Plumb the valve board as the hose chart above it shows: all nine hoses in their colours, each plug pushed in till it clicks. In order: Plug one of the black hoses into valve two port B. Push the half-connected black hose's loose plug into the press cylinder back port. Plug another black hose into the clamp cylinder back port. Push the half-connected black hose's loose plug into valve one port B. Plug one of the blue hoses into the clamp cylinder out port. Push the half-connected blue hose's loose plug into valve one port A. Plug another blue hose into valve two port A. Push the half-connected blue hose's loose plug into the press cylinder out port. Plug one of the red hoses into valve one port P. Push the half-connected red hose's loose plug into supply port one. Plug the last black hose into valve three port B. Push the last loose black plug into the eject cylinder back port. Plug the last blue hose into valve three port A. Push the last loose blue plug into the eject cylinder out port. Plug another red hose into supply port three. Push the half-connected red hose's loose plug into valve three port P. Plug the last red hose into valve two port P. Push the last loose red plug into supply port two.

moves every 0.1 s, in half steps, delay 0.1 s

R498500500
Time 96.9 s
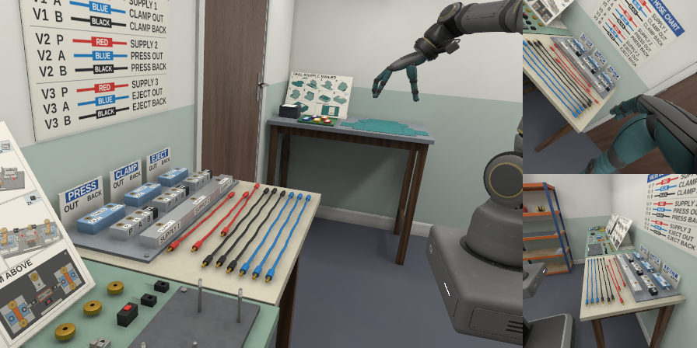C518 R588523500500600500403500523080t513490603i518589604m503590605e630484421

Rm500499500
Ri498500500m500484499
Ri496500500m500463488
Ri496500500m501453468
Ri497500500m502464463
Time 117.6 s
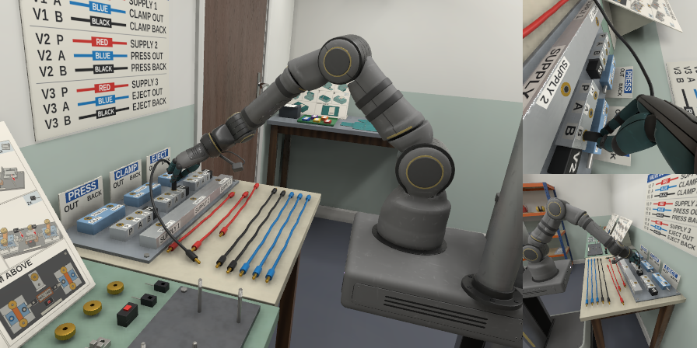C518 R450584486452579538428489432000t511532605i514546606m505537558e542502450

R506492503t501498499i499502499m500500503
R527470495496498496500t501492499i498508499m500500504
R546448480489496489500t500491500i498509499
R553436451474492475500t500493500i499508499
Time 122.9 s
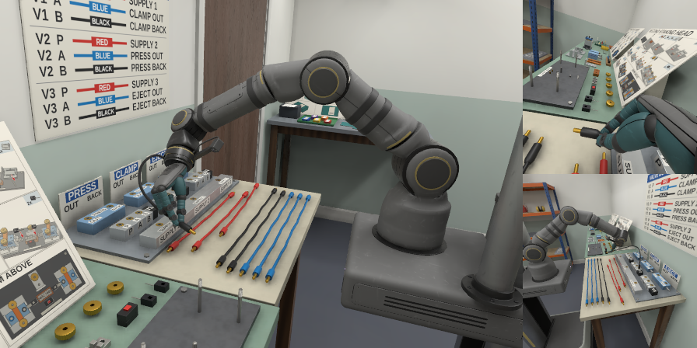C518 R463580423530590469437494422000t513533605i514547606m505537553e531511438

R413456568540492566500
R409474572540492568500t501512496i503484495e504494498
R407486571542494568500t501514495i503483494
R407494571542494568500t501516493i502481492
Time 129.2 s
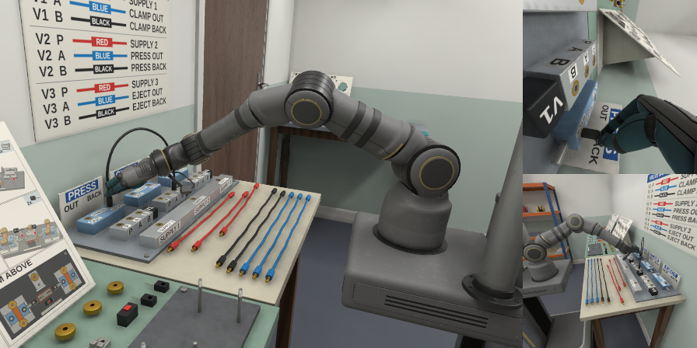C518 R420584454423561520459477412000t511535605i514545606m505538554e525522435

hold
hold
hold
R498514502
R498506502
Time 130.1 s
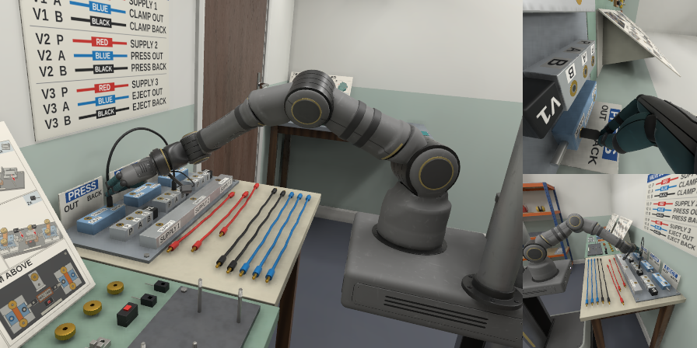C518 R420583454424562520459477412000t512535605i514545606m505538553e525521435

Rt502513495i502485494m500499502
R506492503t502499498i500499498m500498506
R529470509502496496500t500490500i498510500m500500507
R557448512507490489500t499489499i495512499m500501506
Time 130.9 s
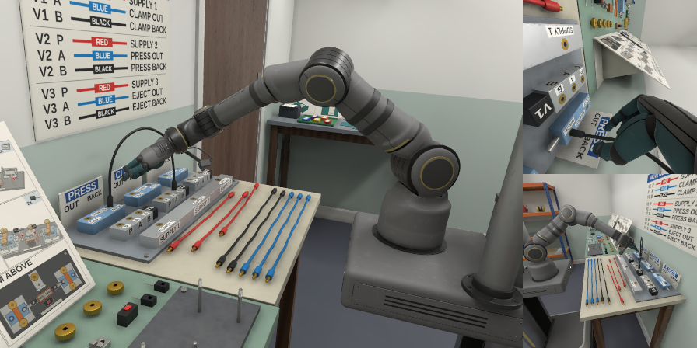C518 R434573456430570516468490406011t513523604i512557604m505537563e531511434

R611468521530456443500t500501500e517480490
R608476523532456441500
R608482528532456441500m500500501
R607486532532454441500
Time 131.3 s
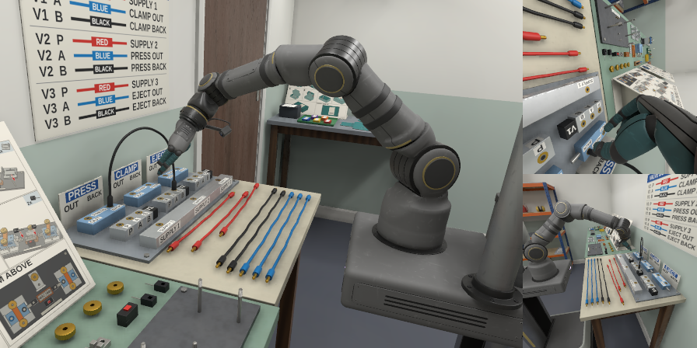C518 R452568459450585515492512401010t513524604i512556605m505537562e535506432

R607490540532454443500
R606492544532454443500
R608494549532454443500e491512489
R614496549532454443500e497504488
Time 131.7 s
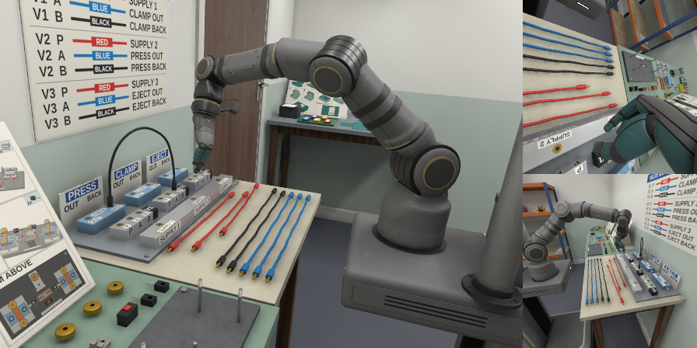C518 R470567465473594521522527406010t513524604i512556605m505537563e535506432

R624498548532454443500e513486491
R634500547532456443500e533468495
R644502548534454443500e543458490
R650506549534454443500e548458487
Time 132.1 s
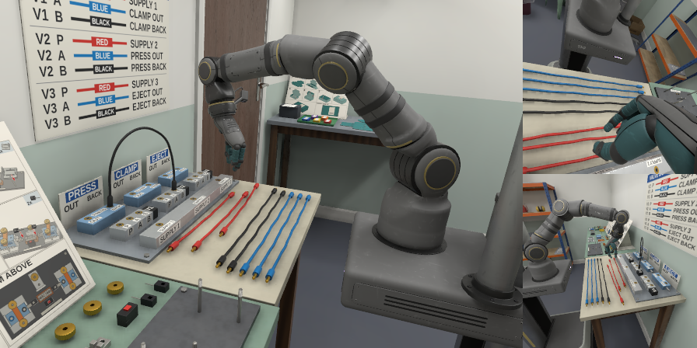C518 R490567473495594533553531421010t513524604i512556605m505537563e537504430

R642512552534452443500e542466486
R625516558532454443500e525480486
R592524569532454443500e498502496
R556532582532454443500e471524505
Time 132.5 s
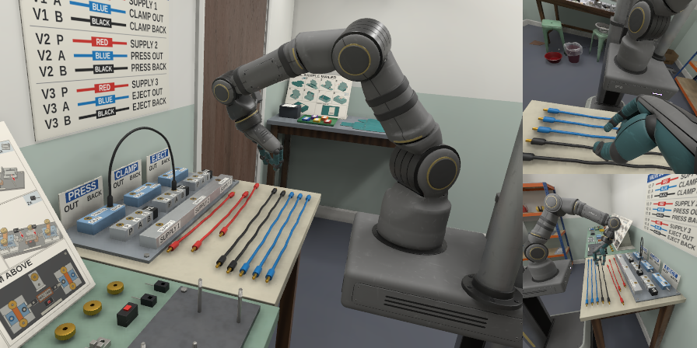C518 R513569482512586550578523442010t513524604i512556605m505537563e544498428

R517550598532454443500e440554518
R488568605531456447500e421578531
R475594596524464458500e418594534
R477610574517474471500
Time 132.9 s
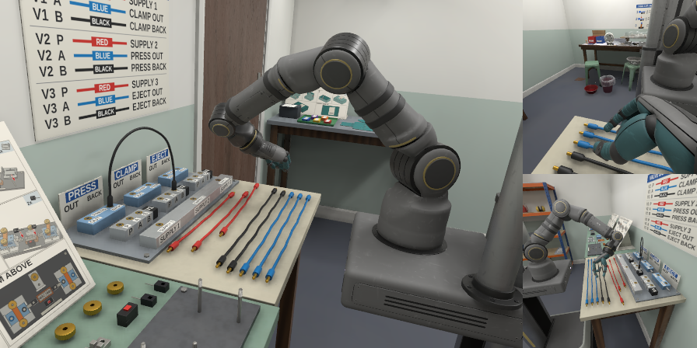C518 R517576497522570568594504466010t513524604i512556605m505537563e537504431

R487606549
R495588530
R498556516
R499530506
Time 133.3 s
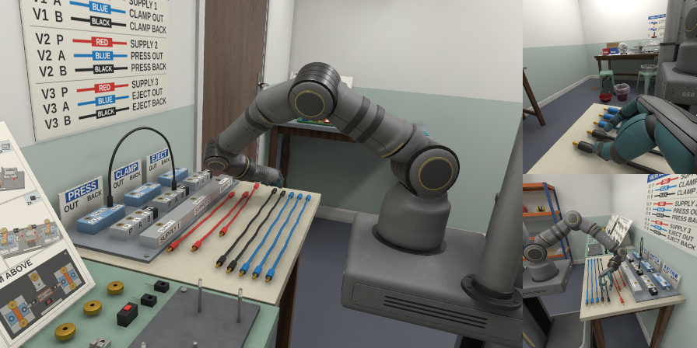C518 R515592505523564573596496473010t513524604i512556605m505537563e527518435

hold
hold
hold
hold
R499508508500502500500
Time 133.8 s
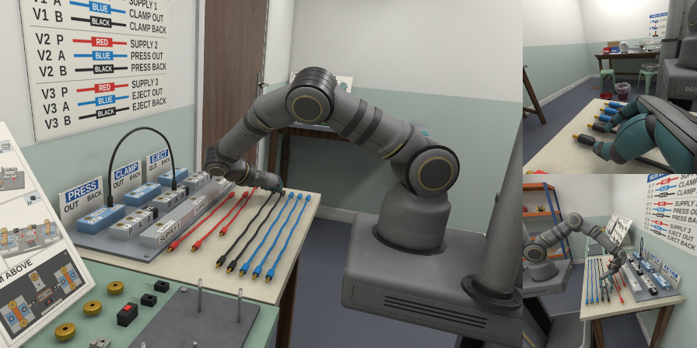C518 R514594506522564573596497474010t513524604i512556605m505537563e526520436

R501518514500504500500
R502524518
R504522520500504500500t500502500i500497500
R504518518t500504500i501495500
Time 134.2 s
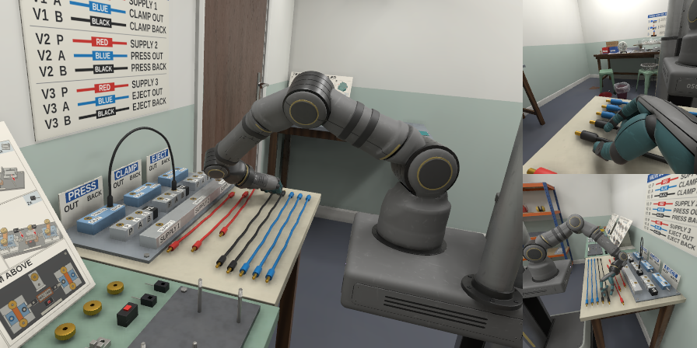C518 R515597508523564573596497472010t513524604i512556605m505537563e525522438

R503514514i501495500
R503510508t500504500i501495500
Rt499503500i501495500
R502508504t498503500i500495500
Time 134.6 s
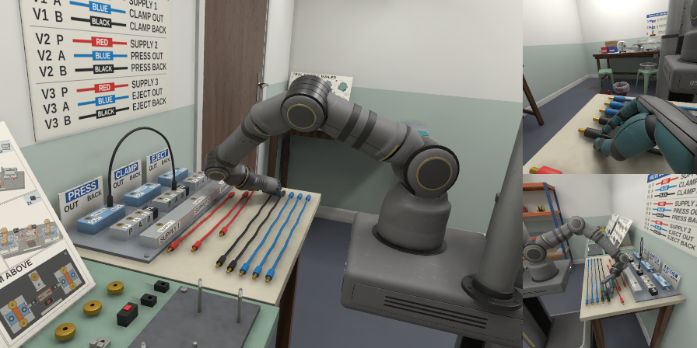C518 R515598510524564573596497471003t515528604i514550606m505537563e524524439

Rt498504500i500494500
Rt498501500i500498499
R500506504t499507498i501492497m500500499
R500500504t499514495i502486494m500500497
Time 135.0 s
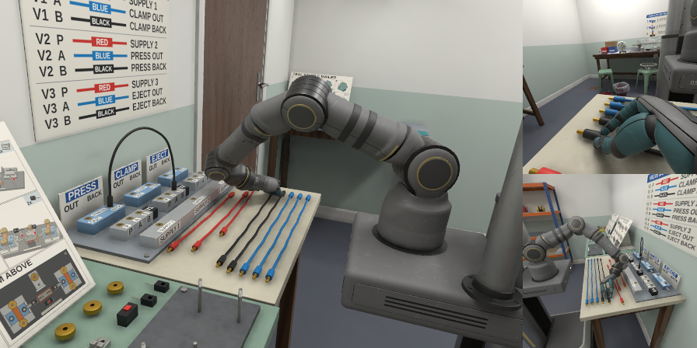C518 R515598510524564573596497471001t515529605i514548606m505537563e524524439

R500488502t500518492i503481491
R498456498496504504500t499513495i502485494m500500497
R497418492493508509500t498507498i501492497m500500497e531436509
R496396476488522523500t498506498i501493498
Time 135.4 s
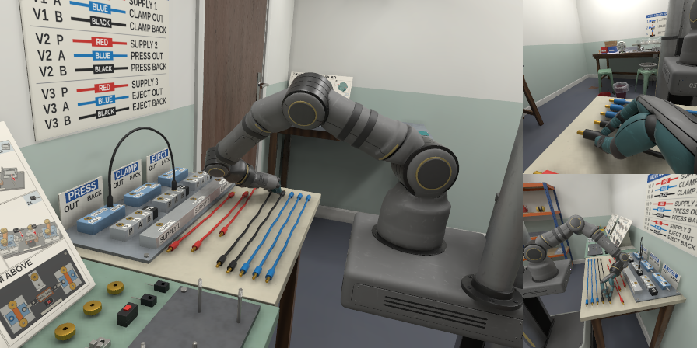C518 R515595510524565572595497470000t515530604i514546605m505537559e525523440

R496392457480534536500m500500497
R496408441476544544500
R494430433471548549500
R480450432471548551500
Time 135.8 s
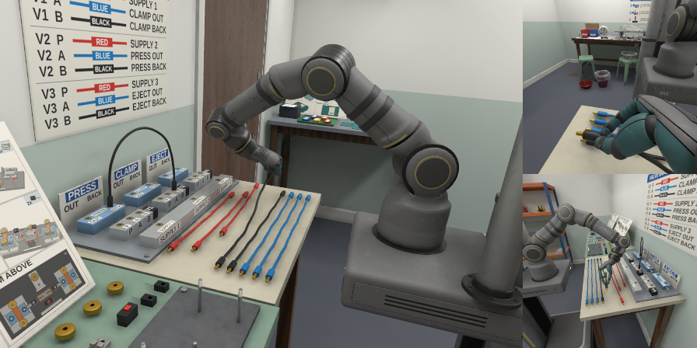C518 R514579502522576561588511453000t514530604i514546606m505537556e533509441

R462464438469550551500m500500501
R433474445469550551500
R410482457469550551500
R384488471469550553500
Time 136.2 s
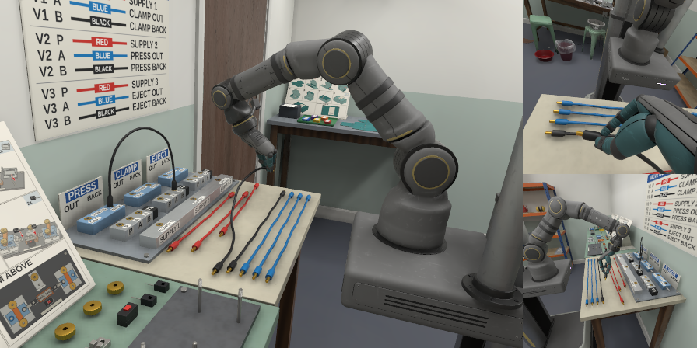C518 R507574492513590543566524429000t514530604i514546606m505537557e540502444

R365492483469550553500m500499501
R350496494469550553500
R345498501469550553500
R349500501469550553500
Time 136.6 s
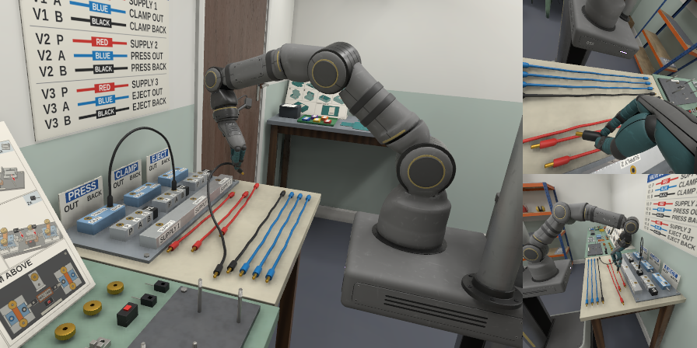C518 R485573488495596526537526411000t514530604i514546606m505536558e537507451

R355502502469550555500
R365502501471550555500
R371504504471550555500
R377504508471550555500
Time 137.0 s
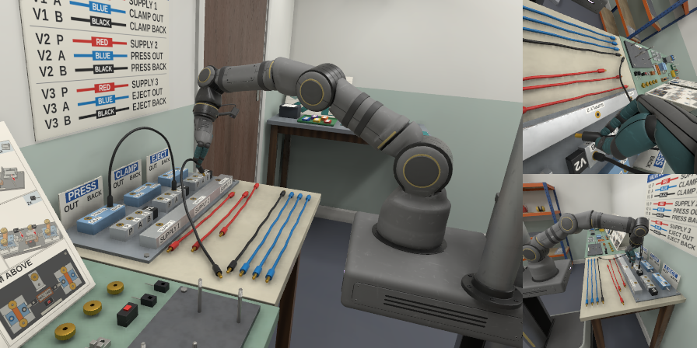C518 R462573488473595515505517402000t513530604i514546606m505536558e534518460

R380504513469552555500e494536524
R385502521469552555500
R393500524471550553500
R419510522478538540500
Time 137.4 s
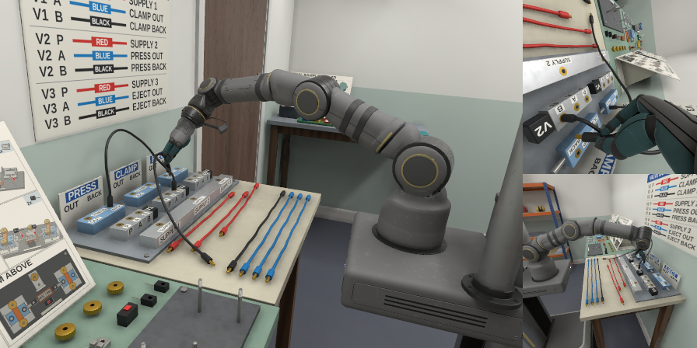C518 R442573490449586511475498403000t513530604i514546606m505536558e533524465

R450522517488524525500
R477524510
hold
hold
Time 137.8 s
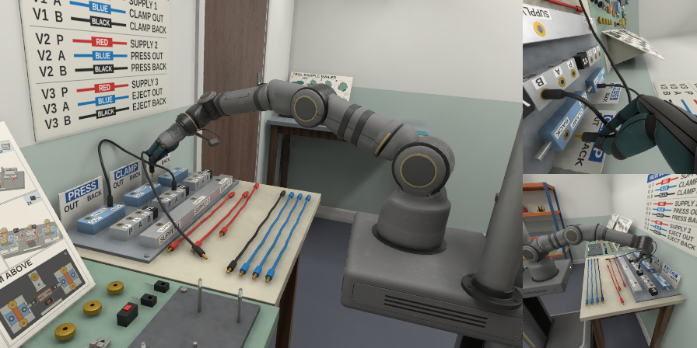C518 R434575492440579512464486408000t513530604i514546606m505536558e532528467

Rm500501499
Rm500501498
R500500500
R498506498
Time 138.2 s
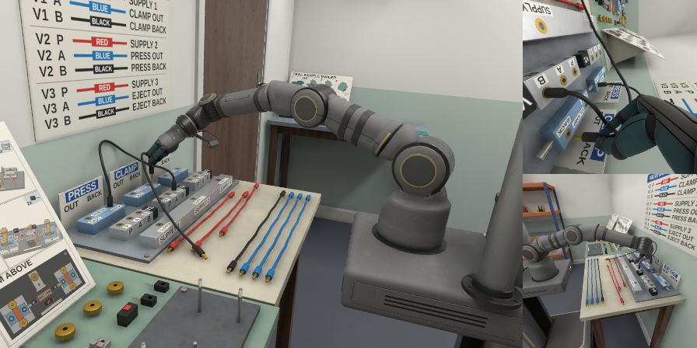C518 R434576493439578513463486408000t513530604i514546606m505537557e532528467

R498516496m500500499
R497524494
R496522496
R494516497
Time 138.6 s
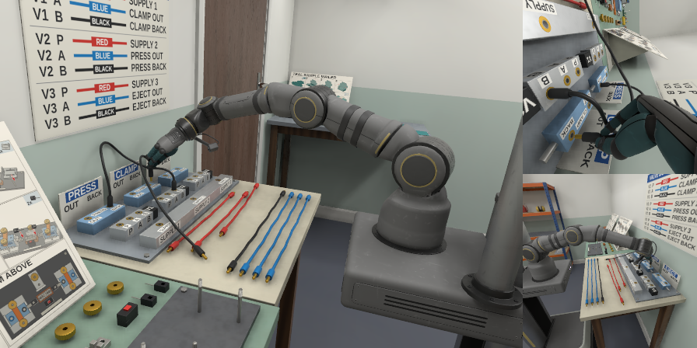C518 R433578492439578513463486408000t513530604i514546606m505537556e532529467

R492510497
R490510497
R490508497
R492508497
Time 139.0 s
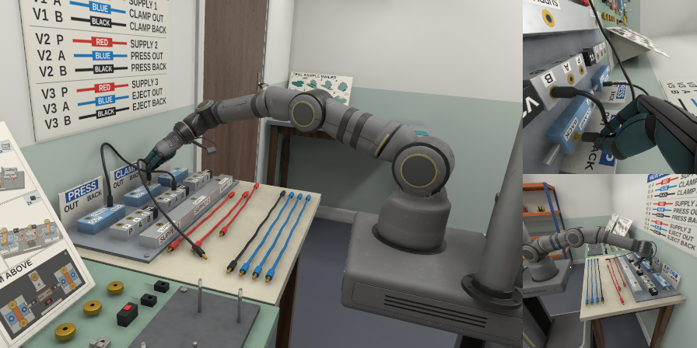C518 R432581492439578513463486408000t513530604i514546606m505537556e531531467

R498506500
R500506500
hold
hold
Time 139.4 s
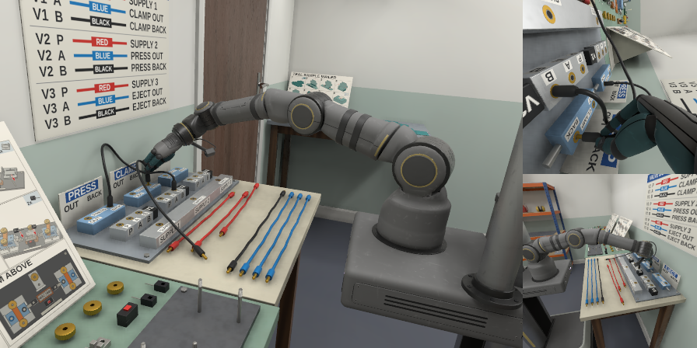C518 R431581491439578513463486408000t513530604i514546606m505537556e531533467

hold
R504506504496500504500m500500501
R505512509491500505500
R507516509491500505500m500499502
R505520509
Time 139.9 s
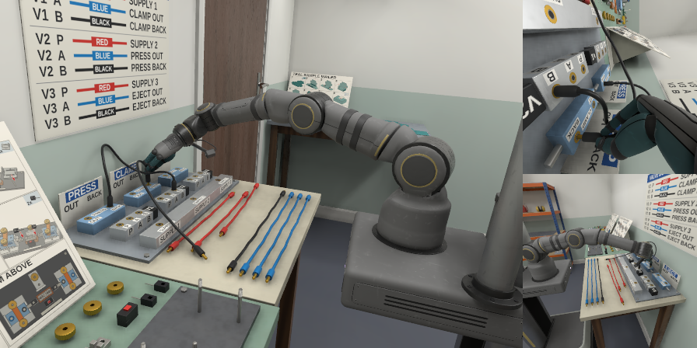C518 R432582492438578511464484408000t513530604i514546606m505537556e531533468

R504522504
R504524504
R504526504
R502528504
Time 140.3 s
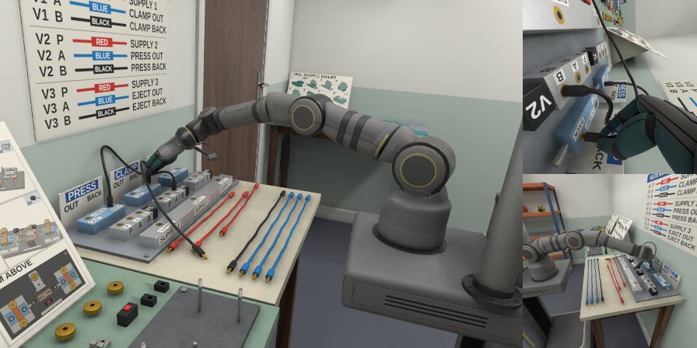C518 R432583492436577509464481409000t510531604i513547606m505536558e531534469

hold
hold
hold
Rt505507499i502489496
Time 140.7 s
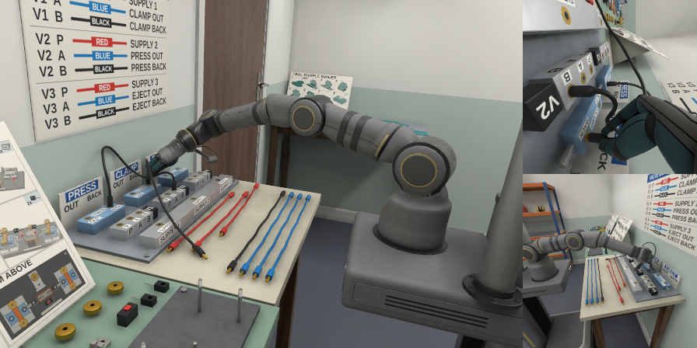C518 R433585492436577509464481409000t508531603i513549606m505536558e531535469

Rt504508498i502488496
Rt503509497i502487495m500500499
R500506502t503508498i502488496m500501500
R500500502t503503499i501495498m500500502
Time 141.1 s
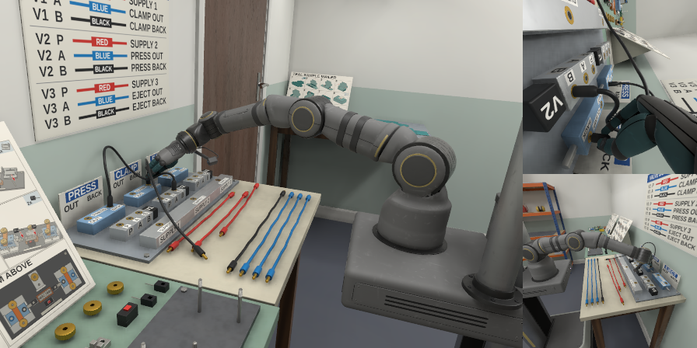C518 R433586492437577509464481409000t510530604i513548606m505536558e531535469

R498494500510500497500t503497500i500502499m500499503
R494488497531500493500t502495500i499504499m500499503
R490482497537500492500t502495501i500504499m500500503
R490478499531500493500i500504500
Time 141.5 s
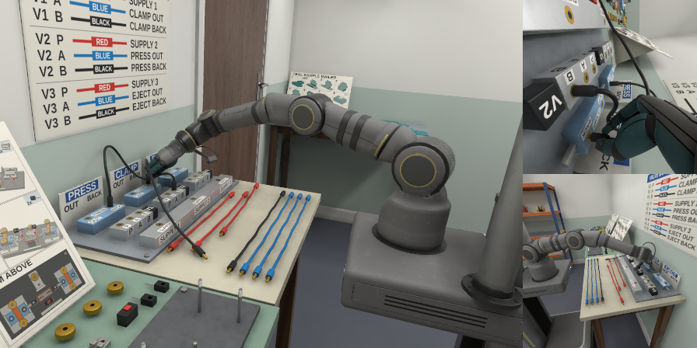C518 R433586492438577513464487408003t512528604i513551605m505536560e531533468

R492484501t500504500i500501500
Rt500506500i500502500
hold
R498500500t500505500
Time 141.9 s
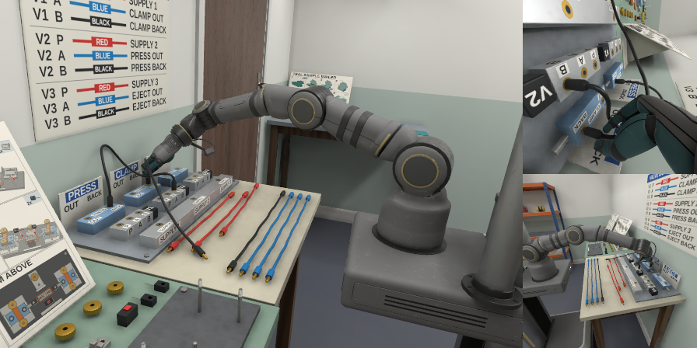C518 R431583493440577523464500407004t513528604i513553605m505536562e530529465

Rt500504500
R500502500t500505500i500502501
Rt500504498i500497499
Rt501511496i501489497m500500498
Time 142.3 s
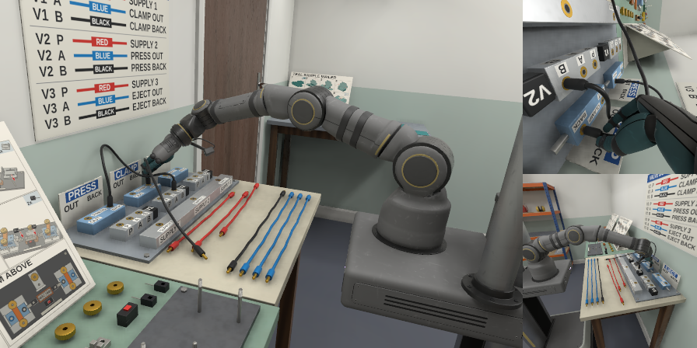C518 R431583493440577524464500407000t513532605i513554605m505536562e530530465

R500504500t502518492i502482493m500500497
R502506500t502515494i502487496
R504510500t501508497i501494498m500500497
R504512500t501505499i500497500
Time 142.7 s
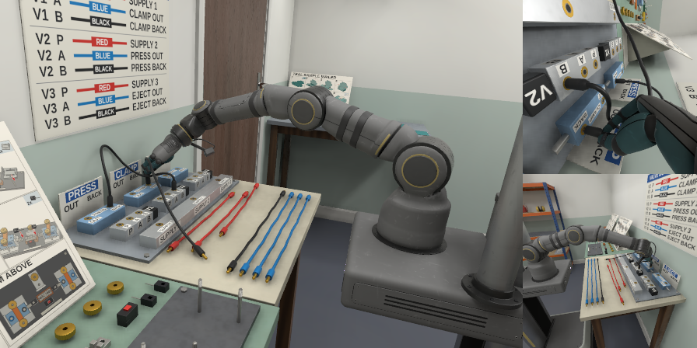C518 R431583493440577524464500407000t512535604i513550604m505537560e530529465

R502516500t501506498i501496499m500500497
R502518502t502507498i501495499
R502518502t502508497i501493498
R502520502t503509497i501491498
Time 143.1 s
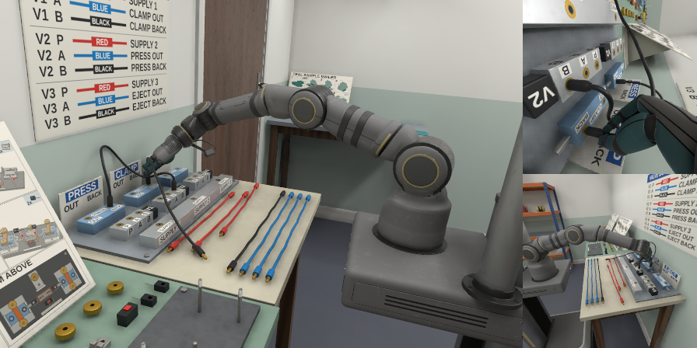C518 R432584493440576524463500407000t511535604i513551605m506537557e530529465

R500522502t504510496i502490497
R500520502t504511496i502489496m500500499
Rt504512496i502488496
Rt504513495i502487495m500501499
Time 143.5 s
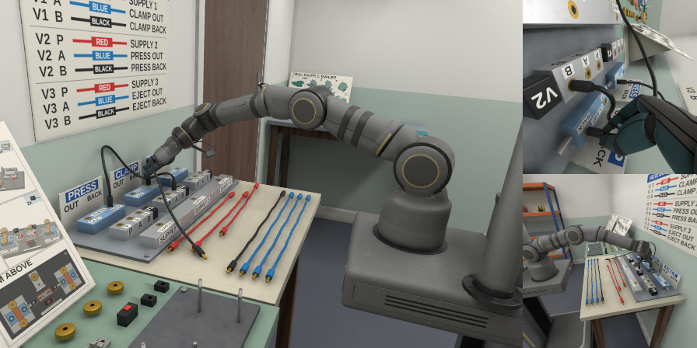C518 R432585493440576524464500407000t510536603i513551605m506537556e530529465

Rt504514495i502486495m500501499
Rt505515494i503485494m500501498
Rt505516494i503484494
hold
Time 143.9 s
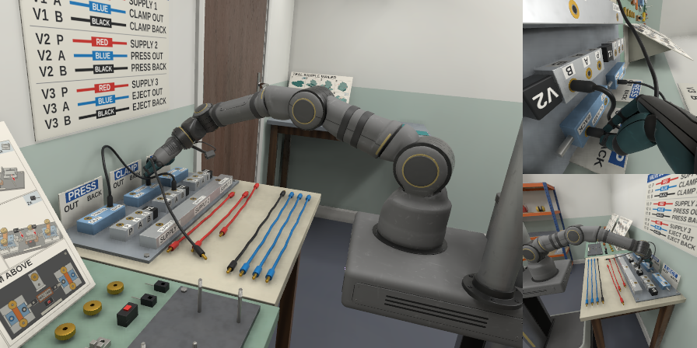C518 R432585493440576524464500407000t510536603i513551605m506538555e530529465

hold
R500508504
R500502502
R500498502
R500494502
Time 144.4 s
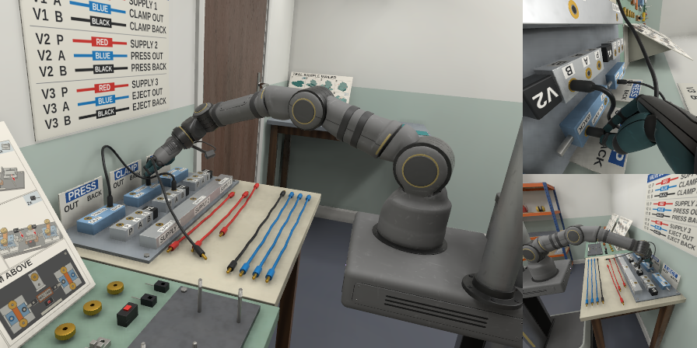C518 R432585493440576524464500407000t510537603i513551605m506538554e530530465

R500494502t505516493i503483493m500500499
R500494502t504515493
R502494502t503509496i501488496m500499501
R506490501t502496500i500497499m500500505
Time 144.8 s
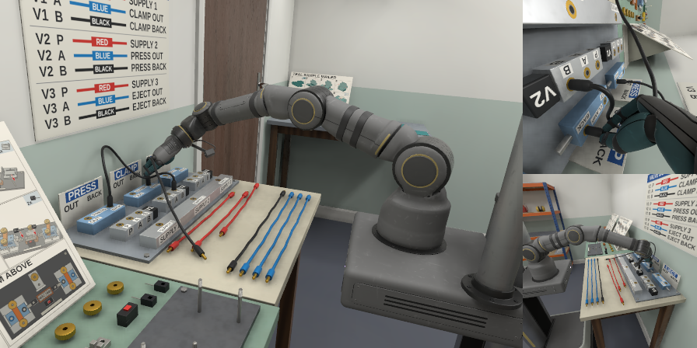C518 R431584493440577524464500407000t511537603i514551605m506538553e530529465

R526462501496502496500t502487501i499503500m500498507
R547432496491504487500t501487501i499505501m500498506
R567416472481508472500t500489501m499500506
R576416441468512455500t500495500i499503500m499500504
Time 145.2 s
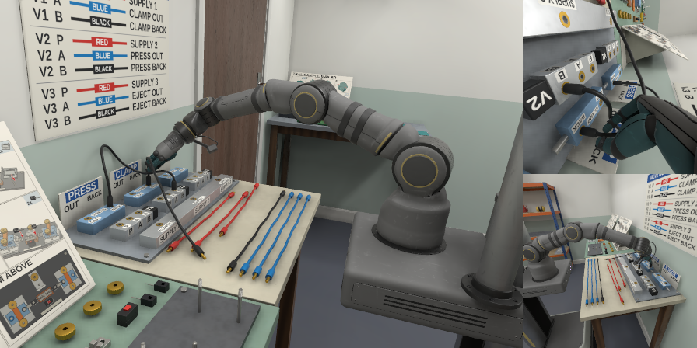C518 R434580493442578523463500407004t513528604i513554605m506536559e532524464

R573434411461516442500t500499500i499501500m500501503
R565452394456516435500m500501500e503462452
R558470383456518433500i500499500
R552482376454516431500m500500499
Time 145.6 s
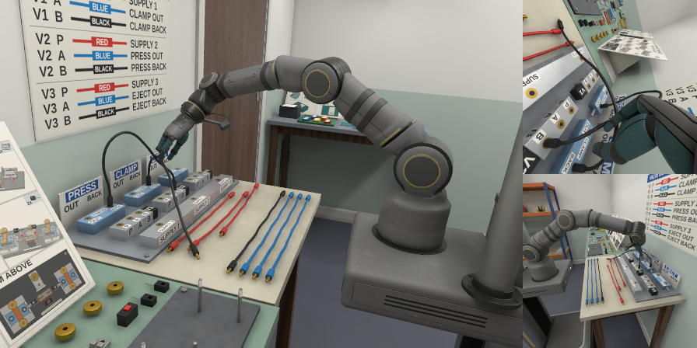C518 R446569481466594510455493411010t513523604i512556606m505536563e536513458

R548492374454518431500
R547500372454516431500
R545510372454518431500
R545520372454516433500
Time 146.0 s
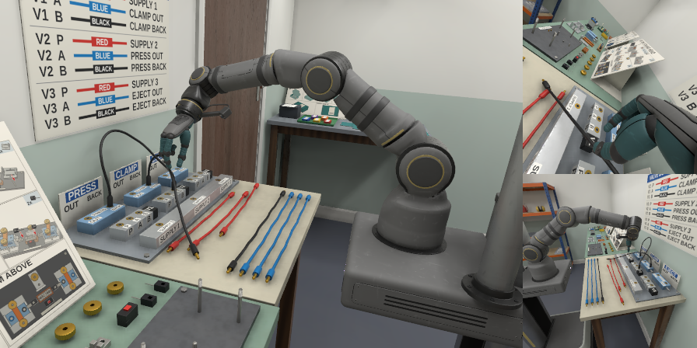C518 R455567460502599487443490418010t513523605i513555605m505536562e534511452

R546540376454516433500
R546560382456516437500
R542590402465512448500
R535610425475510463500e473536485
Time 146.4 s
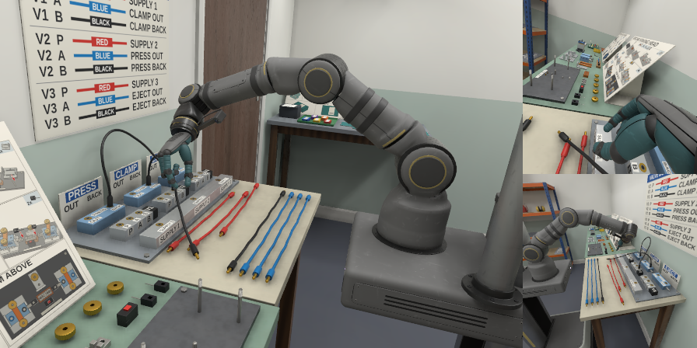C518 R464572439534586461433493426010t513523605i513555605m505536562e532513448

R525608452486506479500
R517588473
R509554489
R504528496
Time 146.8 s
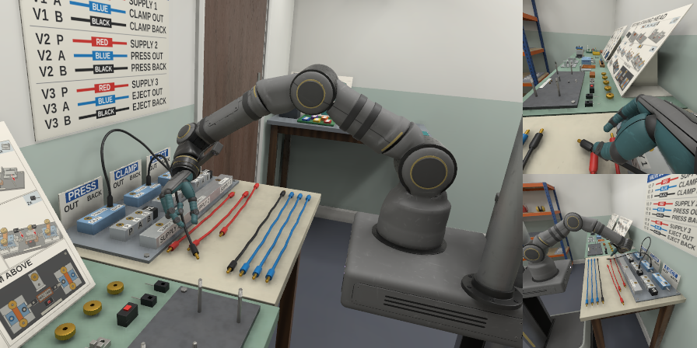C518 R468588429545574451429497430010t513523605i513555605m505536562e528518446

hold
hold
hold
hold
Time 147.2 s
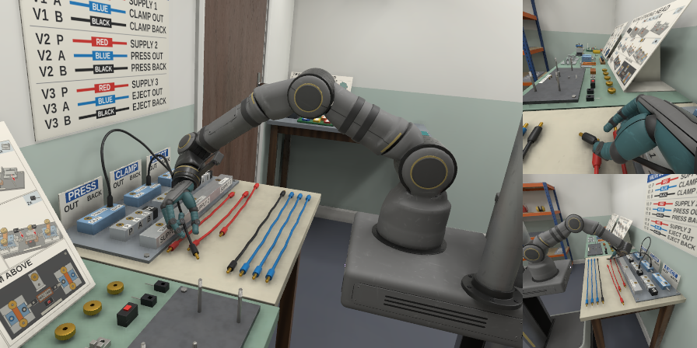C518 R469591428545574450429497430010t513523605i513555605m505536562e527520447

R507500495506510505500
R511504487509520507500
R518506484513528511500
R520510482515530511500
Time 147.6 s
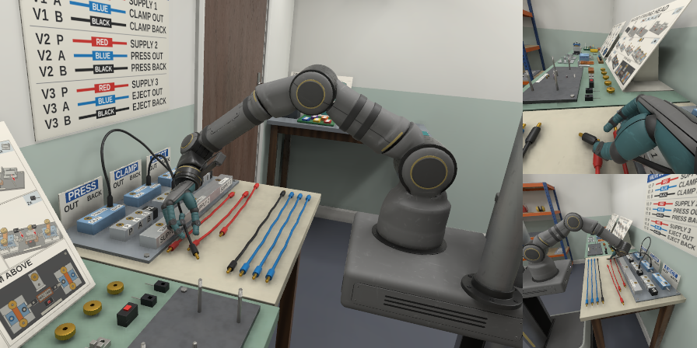C518 R469592427542576450426497433010t513523605i513555605m505536562e529517446

R518510484517532512500
R516512483515530511500
R513516485511522507500
R511520485t500503500i500497500
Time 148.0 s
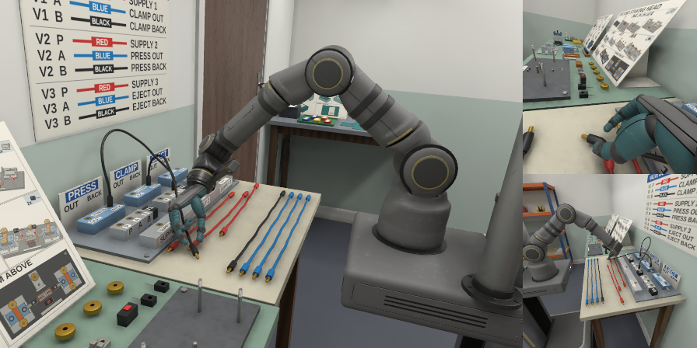C518 R472594424528582451416497446010t513523605i513555605m505536562e535507442

R509520489t500505500i500495500
R507518493t500505500i500495500
Rt500505500i501494500
R502506498t500505500i501494500
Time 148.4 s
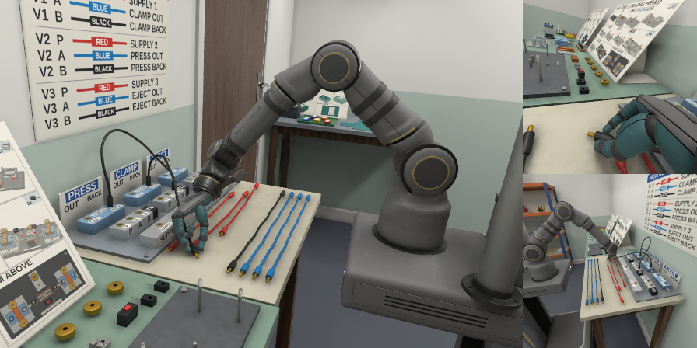C518 R473597422524584452413497451004t513527605i513551606m505536562e536505441

R500504500t500503499i501496499
R502502500t500508497i501492496m500500498
R513492509498494500500t501513495i502487494m500500497
R528480519496488498500
